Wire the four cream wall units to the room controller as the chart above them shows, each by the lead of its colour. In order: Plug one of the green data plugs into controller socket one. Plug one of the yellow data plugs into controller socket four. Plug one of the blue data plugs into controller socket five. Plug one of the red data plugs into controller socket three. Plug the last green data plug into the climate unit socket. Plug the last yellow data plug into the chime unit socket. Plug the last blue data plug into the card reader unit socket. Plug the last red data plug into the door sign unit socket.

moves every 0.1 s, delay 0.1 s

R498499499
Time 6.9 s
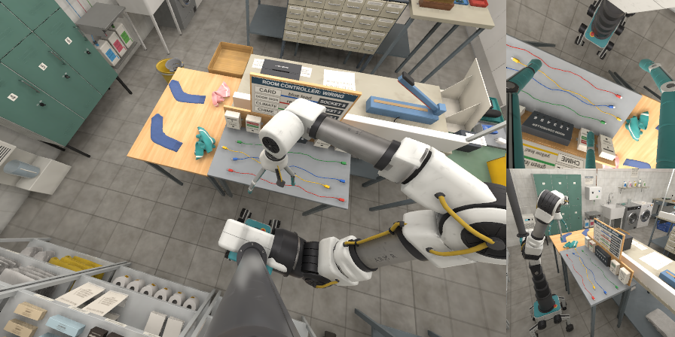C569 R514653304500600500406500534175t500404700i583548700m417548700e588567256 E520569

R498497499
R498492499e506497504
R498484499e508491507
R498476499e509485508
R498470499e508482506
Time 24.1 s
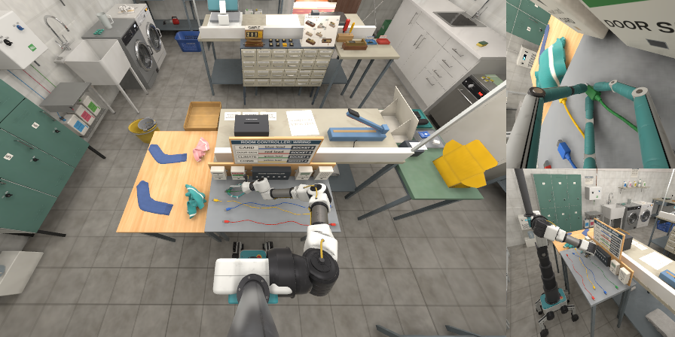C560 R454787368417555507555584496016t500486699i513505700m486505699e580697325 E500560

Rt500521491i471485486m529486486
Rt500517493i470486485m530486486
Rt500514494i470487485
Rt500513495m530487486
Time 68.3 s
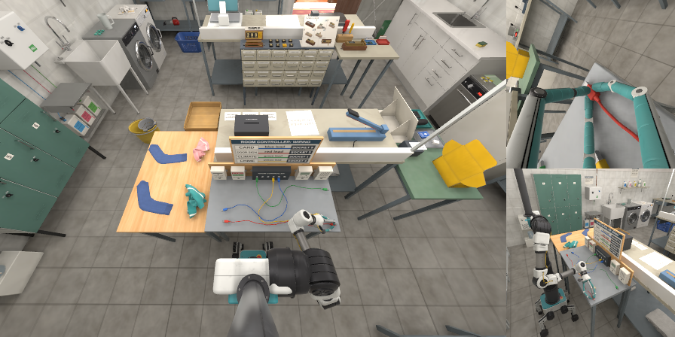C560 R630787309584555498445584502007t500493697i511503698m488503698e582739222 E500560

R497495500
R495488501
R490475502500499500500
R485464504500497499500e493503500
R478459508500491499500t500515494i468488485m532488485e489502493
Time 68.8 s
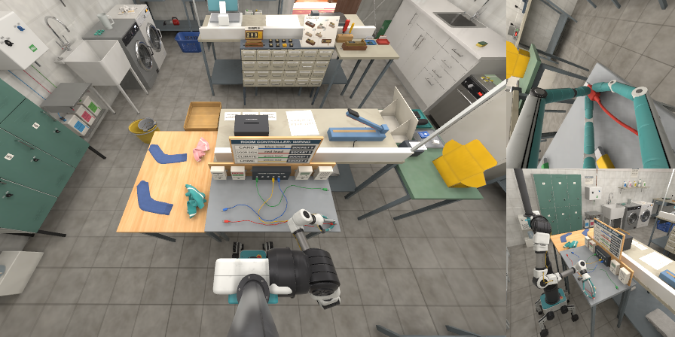C560 R629784309584555499445584501007t500494696i511503698m488503698e581740222 E500560

R471461511500485499500e495498488
R463469515500480499500e504495488
R457479519500478499500e508495491
R454487522500478500500e507496495
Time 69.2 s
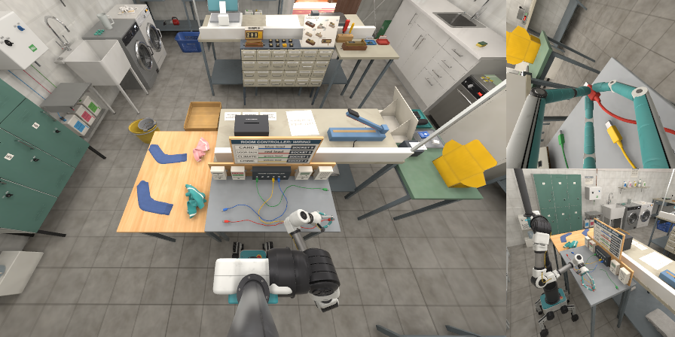C560 R618770315583555515446584491007t500494696i511503698m489504699e580739218 E500560

R453491524500478500500
R452494524500478500500
R452495524500478500500
R452496524500478500500
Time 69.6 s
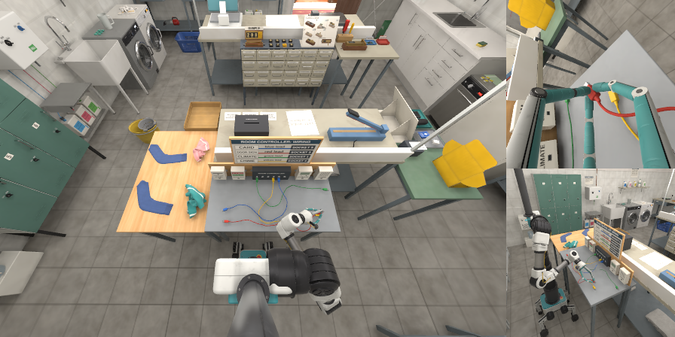C560 R601767325576555536451584477007t500494696i511503698m489504699e582738218 E500560

R453496524500478500500i467489484m533488484
R453497524500478500500
R453498524501478500500
R453499524501477500500
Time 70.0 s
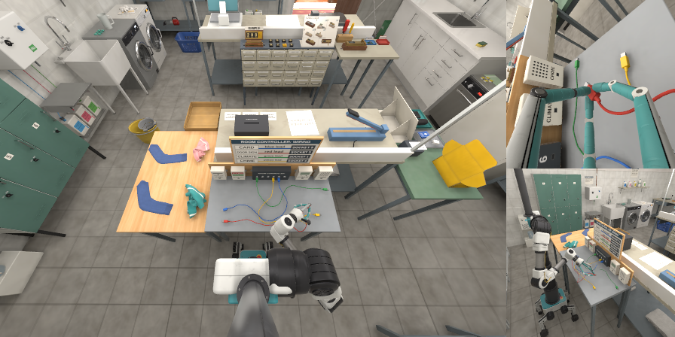C560 R585766334565555553458584465007t500494696i511504698m489504698e583738220 E500560

R453499525500477500500t500514495
R454499525500477501500
R454500526500478501500
R454500526500478500500
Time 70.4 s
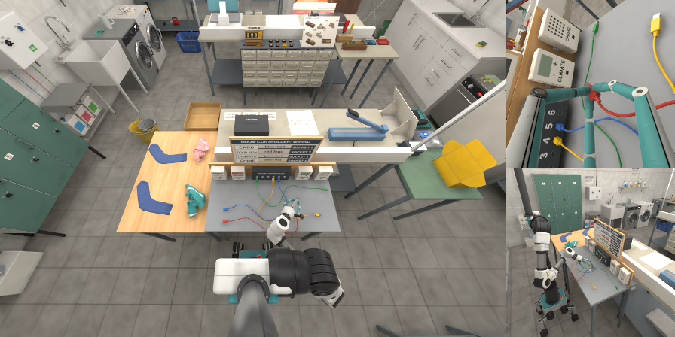C560 R568766344548554569469584455007t500494696i511504698m489504699e586738225 E500560

R454501526500478500500t500513495i467490485m534489484
R455500526500477500500
R455501527500477501500
R455502528500477501500m533490484
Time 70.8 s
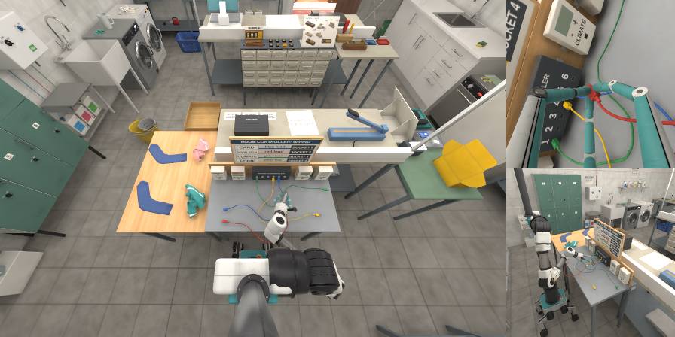C560 R548766356526554580484584448007t500494696i511504698m489504699e590739234 E500560

R456505529500478501500
R459510530500481500500
R464515532501486500500
R473517532500491500500m534489484
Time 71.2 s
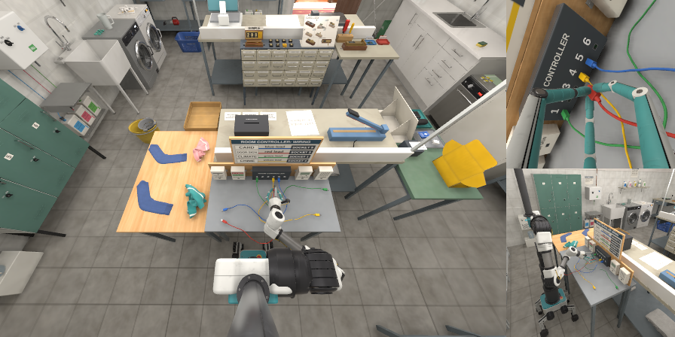C560 R533769365507555584496584446007t500495696i511504698m489505699e591739242 E500560

R483516531
R492511524t500512496
R496507516
R499502508t500511496i466490484m534490484
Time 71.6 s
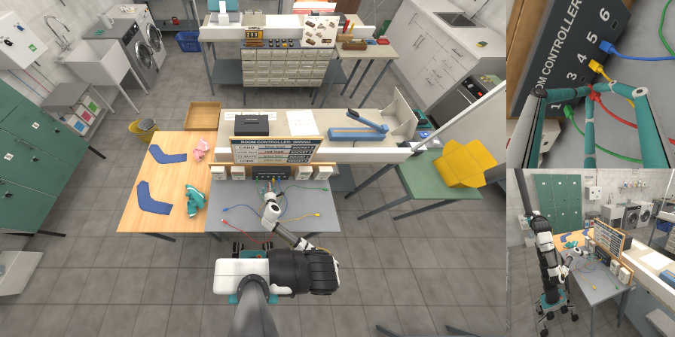C560 R526775376501555584500584445007t500495697i511504698m489505699e587741251 E500560

hold
hold
hold
R500499501500499501500
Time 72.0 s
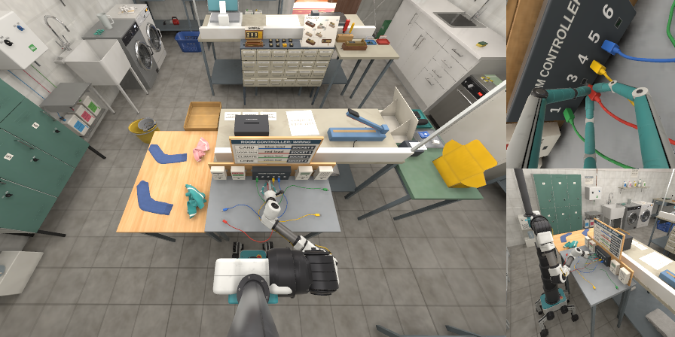C560 R526776379500555584500584445007t500494697i511504698m489505699e587741253 E500560

R500499502499498501500
R500499504498497501500
R500498505497496501500
R499499506
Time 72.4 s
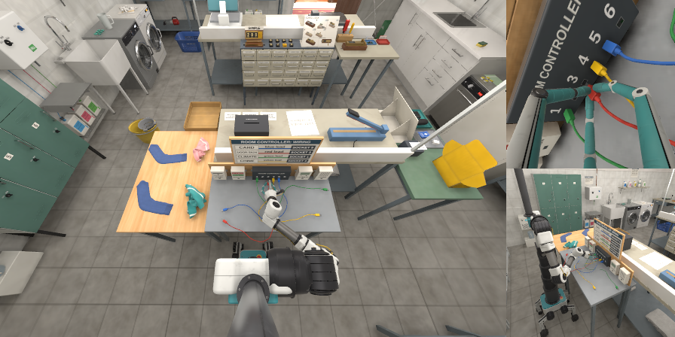C560 R526776380498556583500583444007t500494697i511504698m489505699e588740254 E500560

R499499507t500510496
R499499507t500518492i470485485m531484485
R499498506
R499499506
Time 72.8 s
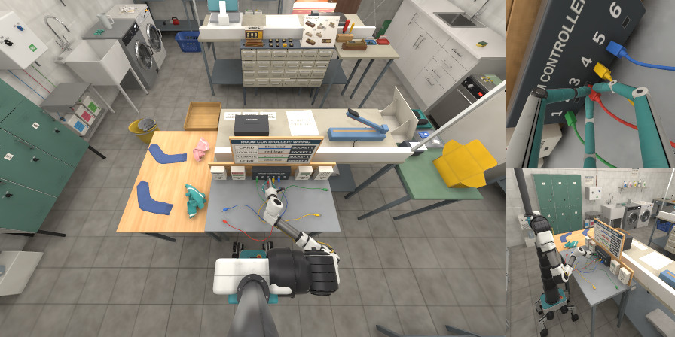C560 R526776382496557582501582443007t500495696i511504698m489504699e590739257 E500560

R499499506i470485486
R499499506
hold
hold
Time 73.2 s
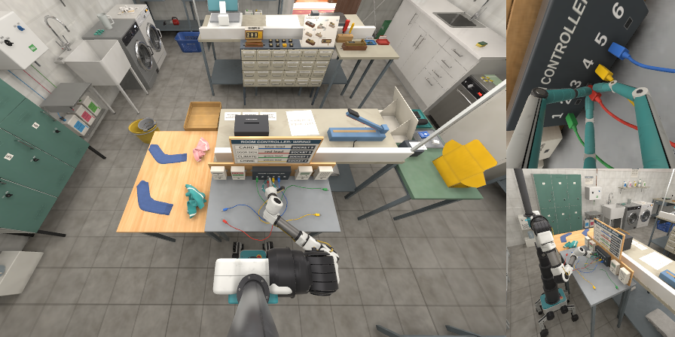C560 R526776384496557582501582443006t500496696i511505698m489504699e589739259 E500560

hold
R499499501t500516494m530485486
R499499500t500508497i479490491m522490491
R499499498t500496501i493498498m507498498
R499499496501500500500t500489503i502503501m498503501
R499500492506501500500t500488503i503504501m497504501
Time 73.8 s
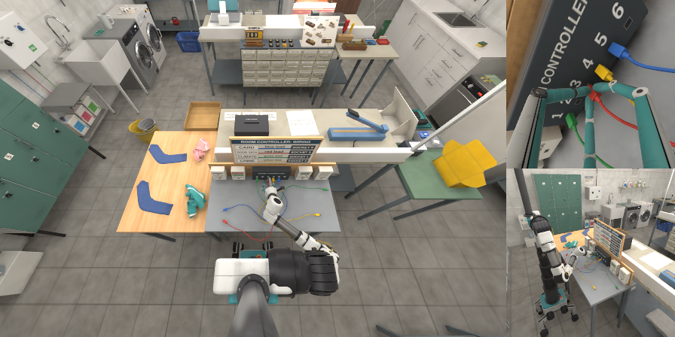C560 R526776383496557582501582443008t500494697i512504699m488505699e589739258 E500560

R499502486511503500500i503505501m498504500
R498506481514504499500t500498501m499503500e487508462
R497507480514504499500t500501500i502504501m500501500
R497506486510502499500i501504500
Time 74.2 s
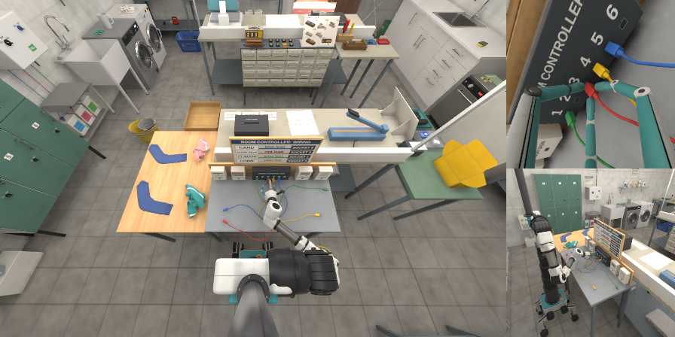C560 R526776380498549587500587451021t500482700i514507699m485509700e587741251 E500560

Ri501503500m500499500
hold
R500499499t500503500i498499500m503498500
Rt500505500i496497500m505497500
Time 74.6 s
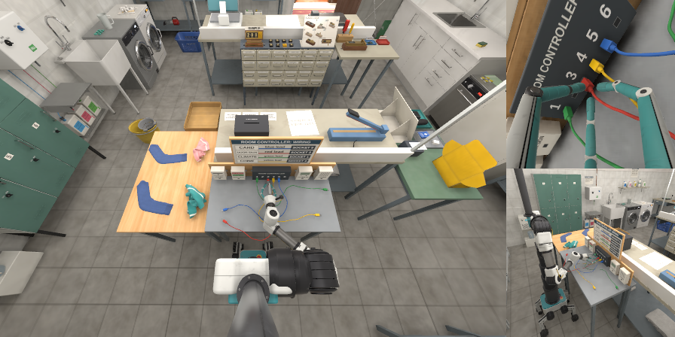C560 R526777377500541591500591459022t500483699i515510700m485509700e585742245 E500560

Rt500505500i496497500
Rt500504500i496497500m504498500
Rt500501500i499499500m501499500
Rt500507498i492495497m509495497
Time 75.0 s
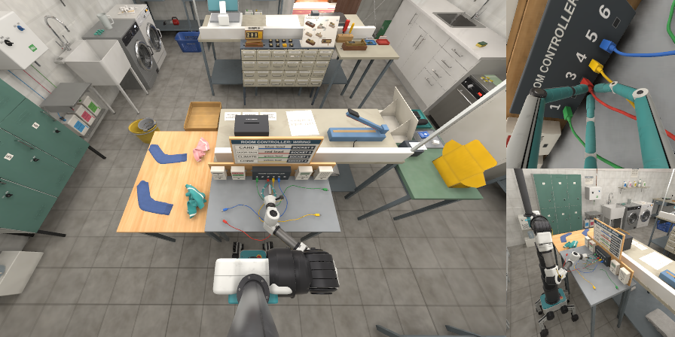C560 R526777377500541591500591459009t500490699i510506699m491505700e585742244 E500560

R499499500t500501500i498499500m501499500
R499499503t500504499i494496498m506497498
R499498507t500509497i488493495m512493495
R499497511t500514495i482489492m518489492
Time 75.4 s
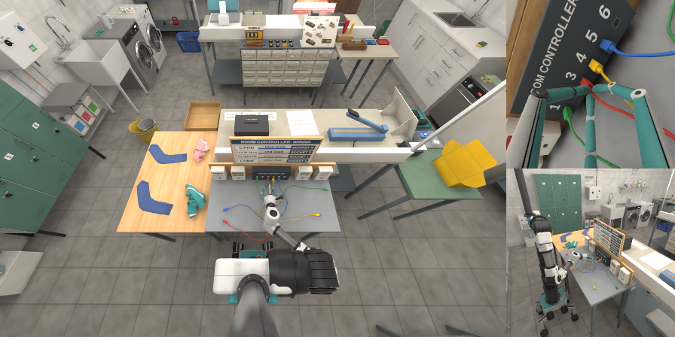C560 R526777378500541591500591459004t500493699i508506699m493504699e585742245 E500560

R499496513t500514494i481488491m519488491
R499496515t500514494i480487490m520487490
R500497515i479486490
R500497513t500515494i476485489m524486488
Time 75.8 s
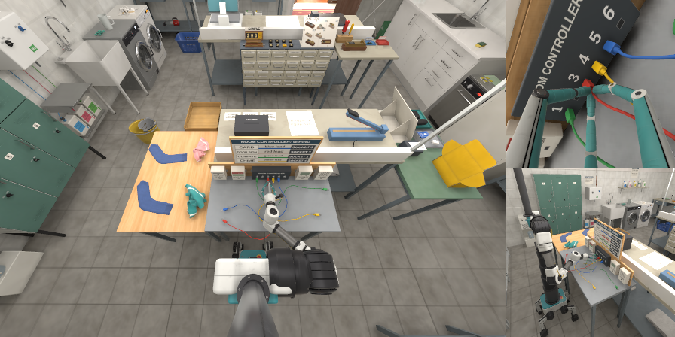C560 R526776381500541591500591459001t500496697i508506698m494504698e584742248 E500560

R501496512t500517494i473481487m527483486
R501496513t500517493i472480486m528483485
hold
R501497512502501500500t500515493i472480486
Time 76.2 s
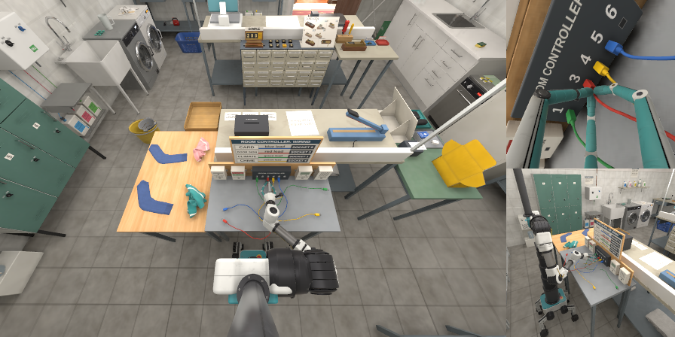C560 R525776382500542591500591458000t500499696i507509698m494505698e584742250 E500560

Ri473480487m527483486
Rm526483486
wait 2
R501499508i472480486m527483485
R501500504m527483486
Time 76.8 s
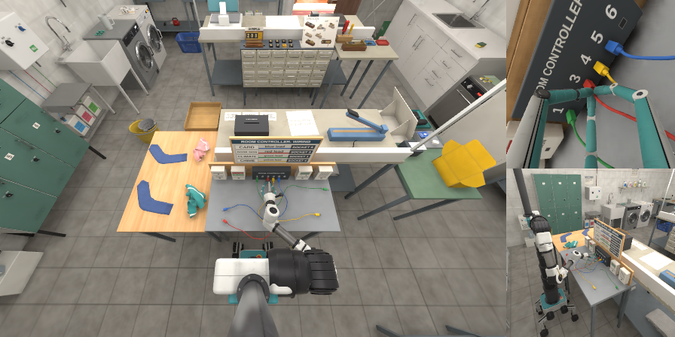C560 R525776382500542591500591458001t500499696i507509698m494505698e584742249 E500560

R501501501t500507497i481485491m518488491
R501500498t500492501i498495498m501499498
R500499495t500482503i510502501m489508501
R500497493t500481503i512504502m487511502
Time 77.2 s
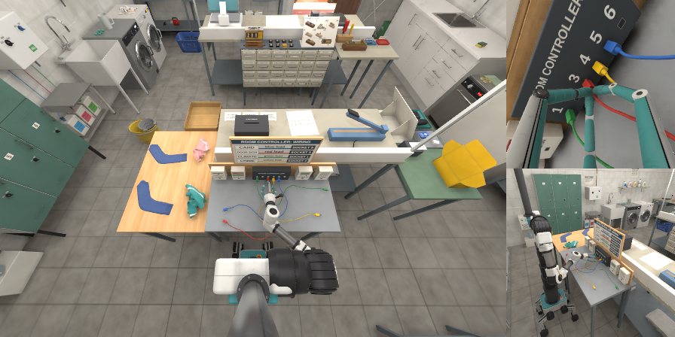C560 R526776380500541591499591459001t500496696i508507698m494501697e584742247 E500560

R499492490t500489502i512506502m488510502
R500484487500501500500i508505502m495503501
R505475481499505500500i505504501m499500500
R512471475499511500500i500501500m501499500
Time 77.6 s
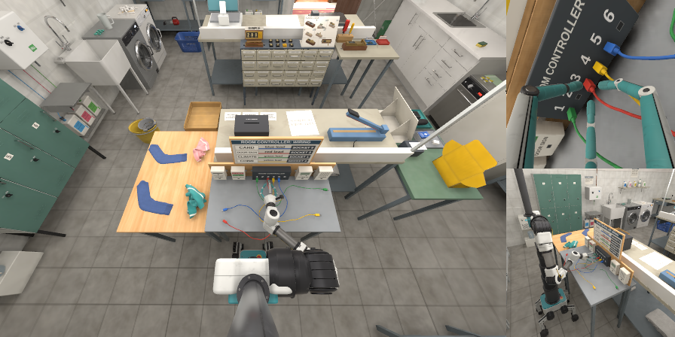C560 R526773376501541591499591459034t500478699i522512700m480512699e585742243 E500560

R526477477499517501500i497498499m501499500
R538487483499521502500
R548495491498523502500
R551498496498524502500
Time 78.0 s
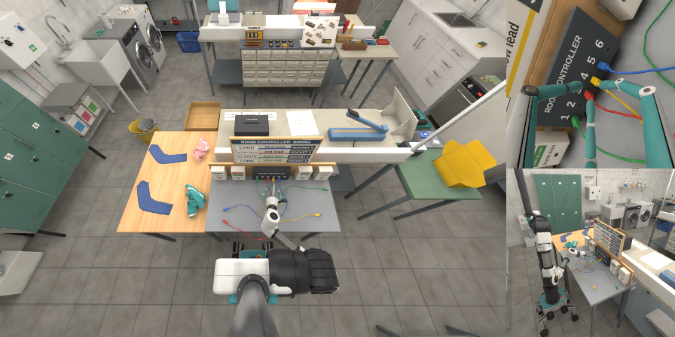C560 R535766369515542589491591459032t500478699i520511699m481511699e583742239 E500560

R552498499498524501500
R552499500498524501500
R553498501498524501500
R553498501498524502500
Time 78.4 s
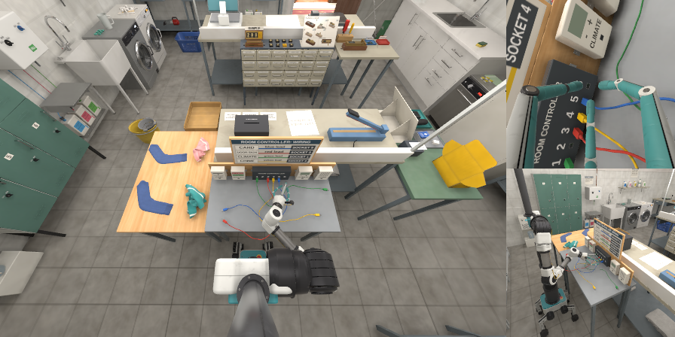C560 R558766368542545579475589462031t500478699i519511699m481511699e577744238 E500560

R553498501498524501500
R552499502497523502500
R553499503497523502500
R553499503498524502500
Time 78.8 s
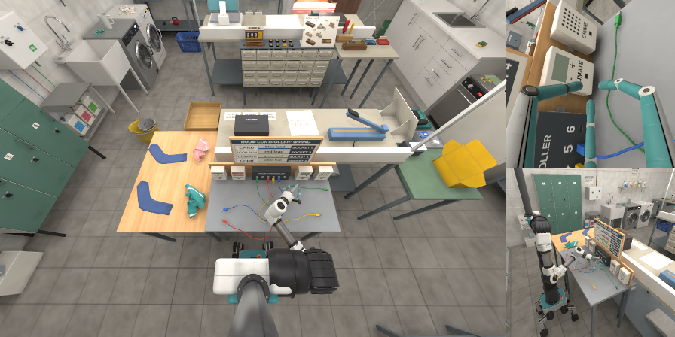C560 R577766368559548565465588467031t500478699i519511699m481511699e573746242 E500560

R554500504498524501500
R554501504498524501500
R554502505498523501500
R554503506498523502500
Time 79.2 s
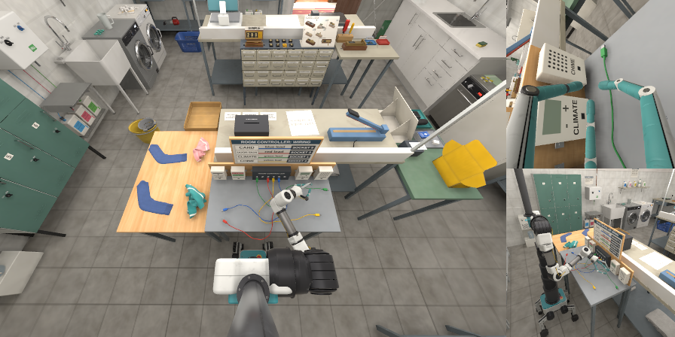C560 R597767368574551544454586477031t500478699i519511699m481511699e569747252 E500560

R552508508497523502500
R549514511498523502500
R540523512498518501500
R531529512499512501500
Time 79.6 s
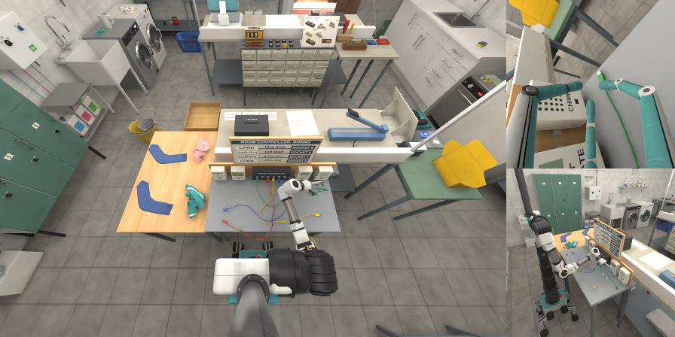C560 R617770369582554520447584489031t500478699i519511699m481511699e568745267 E500560

R520526507
R512519504
R505510501
R501503499500500500500
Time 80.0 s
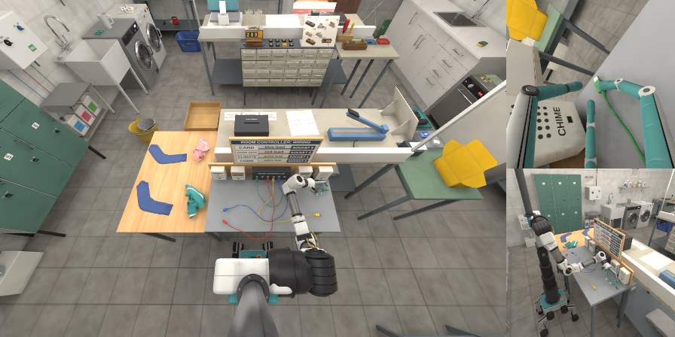C560 R626780371583555510446584493031t500478699i519511699m481511699e568743274 E500560

hold
hold
R499499499
hold
R500500499500503500500
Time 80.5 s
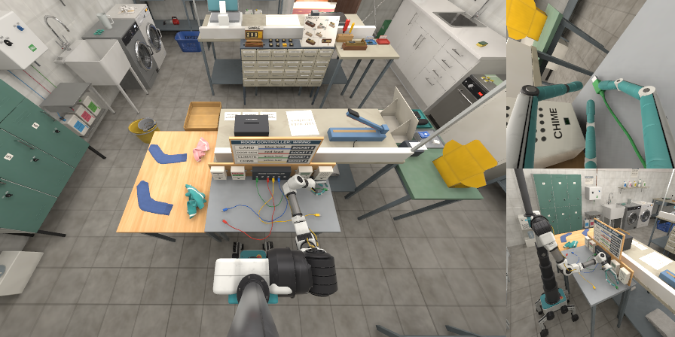C560 R627781372583555510446584493031t500478699i519511699m481511699e568743274 E500560

R501500499500506500500
R502500500500509500500
R503501500500510500500
R505504499500508500500
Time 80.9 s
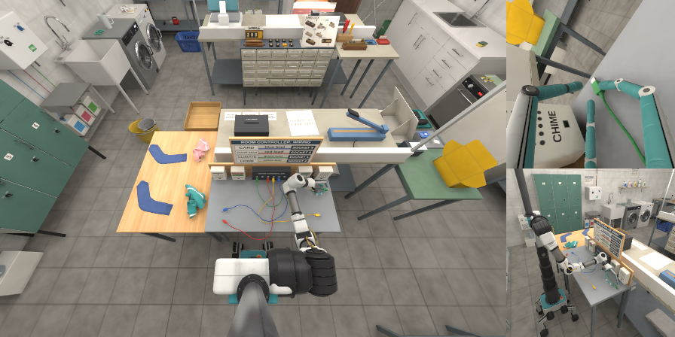C560 R627782371584555505445584497031t500478699i519511699m481511699e566742278 E500560

R507507498
R507510498
R506511499
R504509500
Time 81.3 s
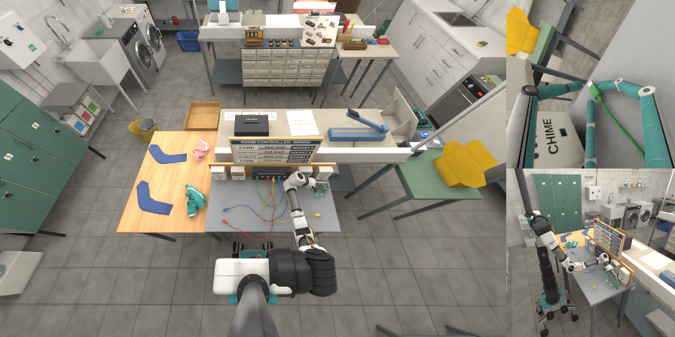C560 R630785371584555499445584500031t500478699i519511699m481511699e566741281 E500560

R502506499
hold
Ri499503501m499503501
Ri500504501m499504501
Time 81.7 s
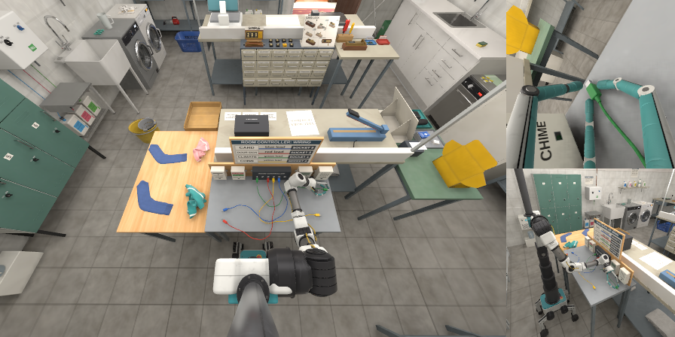C560 R631787371584554499446584501029t500478699i519507699m482508699e567740282 E500560

Rt500505500i496501501m504501501
Rt500511500i491498501m509498501
Rt500512500i489497501m510497501
Rt500506498i491498498m508498498
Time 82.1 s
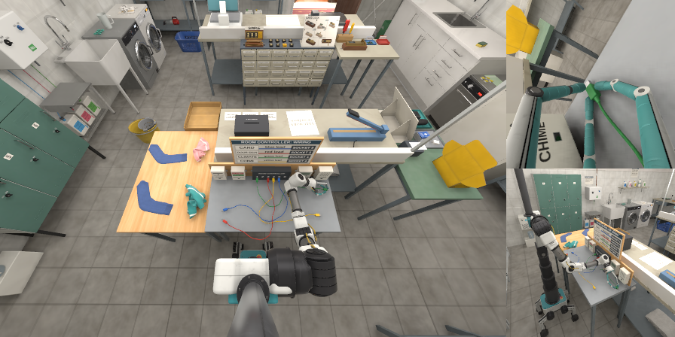C560 R632787371584555499445584500015t500486700i514505700m487505700e567740282 E500560

R499501499t500510495i482493492m517493492
Rt500517492i472487486m528487486
Rt500518492i471487485m530487485
Ri471488486m530488486
hold
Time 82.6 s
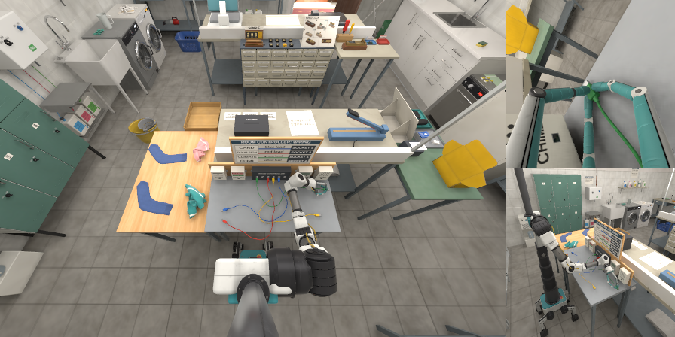C560 R632787371584554499446584500008t500493696i511502698m488502698e566740282 E500560

Ri470488486
Rt500515494
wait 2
R497494499
R495488498501499500500i470489486m531489486
R493481497501495500500
R491477494500490500500
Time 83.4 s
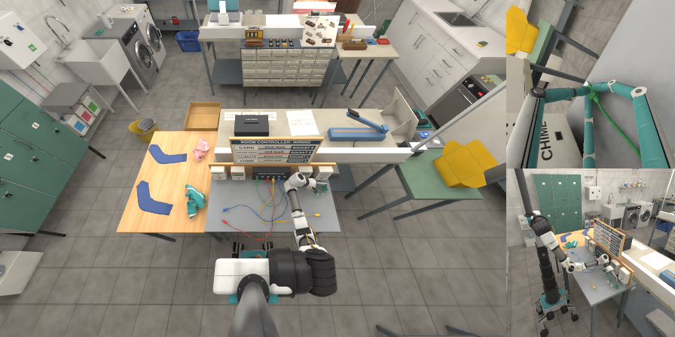C560 R630785371584555500445584500008t500493696i511503699m488503698e566741281 E500560

R490475492500484500500
R490474490500480499500
R490474489500477499500
R489475489500477499500
